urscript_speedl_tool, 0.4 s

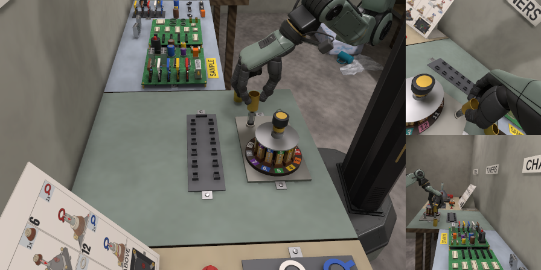R 136 465 678, -1 100 0, -100 -1 -5, 20, tips 20 36 148, 31 74 150, 7 76 150, -14 52 67. Camera 572, 1 66 75, 100 -1 0

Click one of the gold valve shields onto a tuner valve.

speedl(in_tool([0.000, -0.002, 0.056, -0.01, -0.01, 0.00]), a=5)
rq_move(244)
set_thumb([0.000, 0.000, 0.000])
set_index([0.000, 0.000, 0.000])
set_middle([0.000, 0.000, 0.000])
set_ring([0.000, 0.000, 0.000])
